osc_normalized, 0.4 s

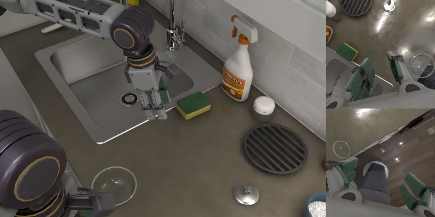R 506 40 1227, 0 0 -100, 0 -100 0, 112. L 554 478 1091, 22 0 -98, 2 -100 0, 44. Camera 685 -127 1737, -13 67 -73, 98 18 0

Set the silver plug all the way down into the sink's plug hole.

[0.001, 0.000, 0.000, 0.000, 0.000, 0.000, -1.00, 0.535, -0.226, -0.205, 0.000, -0.172, 0.012, 0.21]
